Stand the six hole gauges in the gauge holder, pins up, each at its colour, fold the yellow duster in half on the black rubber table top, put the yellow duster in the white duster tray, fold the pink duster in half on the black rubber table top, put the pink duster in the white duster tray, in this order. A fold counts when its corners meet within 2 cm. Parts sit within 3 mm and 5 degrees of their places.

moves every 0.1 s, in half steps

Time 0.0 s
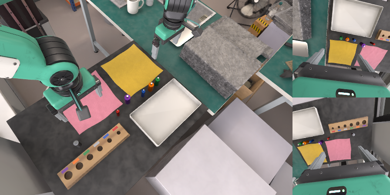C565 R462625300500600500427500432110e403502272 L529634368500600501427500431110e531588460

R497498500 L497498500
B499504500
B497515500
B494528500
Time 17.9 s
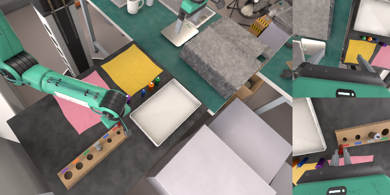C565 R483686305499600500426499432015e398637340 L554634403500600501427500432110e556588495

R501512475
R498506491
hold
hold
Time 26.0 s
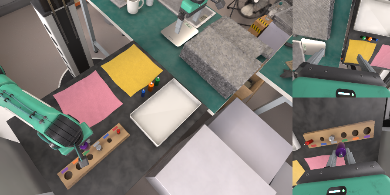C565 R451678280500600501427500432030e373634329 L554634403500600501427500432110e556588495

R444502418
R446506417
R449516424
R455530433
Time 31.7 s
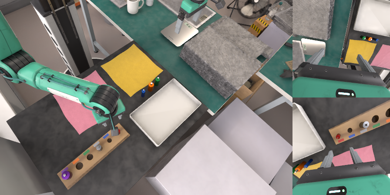C565 R480680310500600500413500451056e393640344 L554634403500600501427500432110e556588495

R563498581501510499500
R560498578500510500500
R563498581500510500500
R563500581501510499500
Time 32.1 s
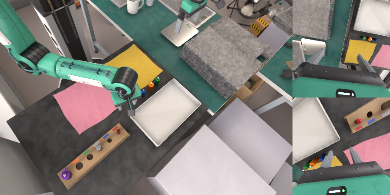C565 R492680325500600500409500457056e405641354 L554634403500600501427500432110e556588495

R563502581501510499500
R563504581500510500500
R558506575500510500500e551488529
R552510566501510499500e541484503
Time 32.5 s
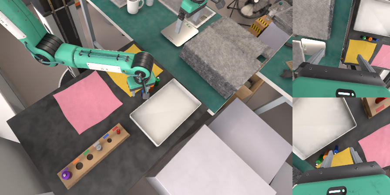C565 R508682344500600500406500466056e416639363 L555635403500600501427500432110e556589495

R536514545501508499500e525486485
R517518525e515490481
R504512510500502500500e506494486
hold
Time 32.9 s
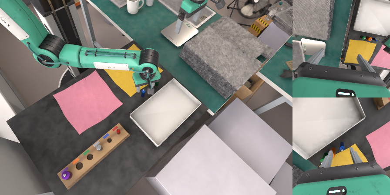C565 R512685349500600500405500469056e420637360 L554634403500600501427500432110e556589495

hold
hold
hold
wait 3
R496498498
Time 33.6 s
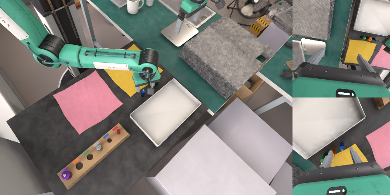C565 R512685349500600500405500469056e420637360 L554634403500600501427500432110e556589495

hold
hold
hold
R493512507
R488526511
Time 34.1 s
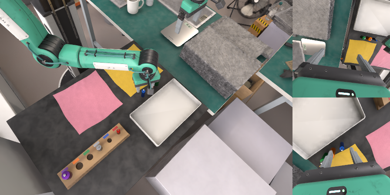C565 R512686350500600500405500469056e419637360 L554634403500600501427500432110e556589495

R490540509
R496546504
R496540501
R497528500
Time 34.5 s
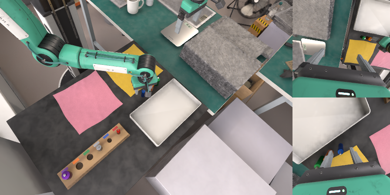C565 R511695351500600500405500469056e418638362 L554634403500600501427500432110e556589495

R497514500
hold
hold
hold
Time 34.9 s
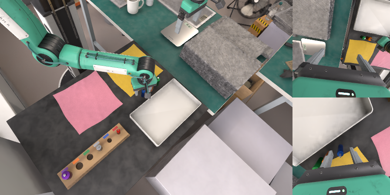C565 R511697351500600500405500469056e418638362 L554634403500600501427500432110e556589495

R497498500501500499460
R497498500501500499460
R497498500500500500460
R499498501500500500479
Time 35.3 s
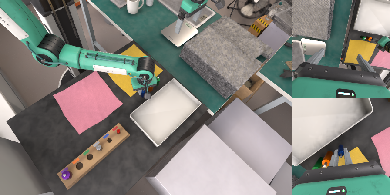C565 R511697351500600501405500469018e418638362 L554634403500600501427500432110e556589495

hold
hold
R497488500
R497468500
R495446494499498499500
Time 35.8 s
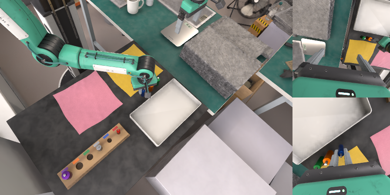C565 R511694351500600501405501469018e418638362 L554634403500600501427500432110e556589495

R489426485499496499500
R477422469500492500500
R467428452501488501500
R458442433500486503500e477494445
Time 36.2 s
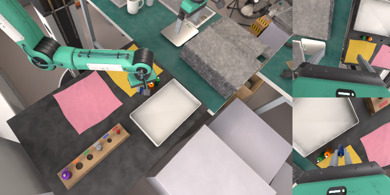C565 R507679344501600501407501463018e415638356 L554634403500600501427500432110e556589495

R451460423499484501500e469494439
R446476417500484500500e461494440
R444488416500484500500
R447494416500484500500
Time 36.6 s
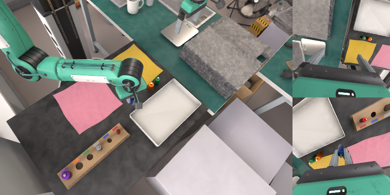C565 R496673327501600500412501452018e406637344 L554634403500600501427500432110e556589495

R447498416500484500500
R447498416500482500500
R446498417500482500500
R444504416500484500500
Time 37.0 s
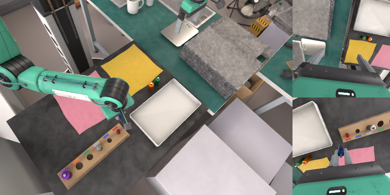C565 R484673308500600501420501441018e396635333 L554634403500600501427500432110e556588495

R447516418499484499500
R456534432497486500500
R472556458499490501500
R484562477500494500500
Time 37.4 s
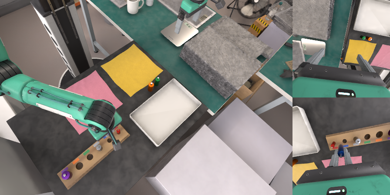C565 R475681294500600501426500433018e389632327 L554634403500600501427500432110e556588495

R493548493
R497528500
hold
hold
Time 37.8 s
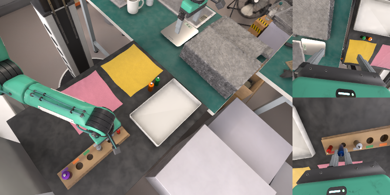C565 R475688293500600501427501432018e389633328 L554634403500600501427500432110e556588495

hold
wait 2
R497500500
R493502498
R490502495
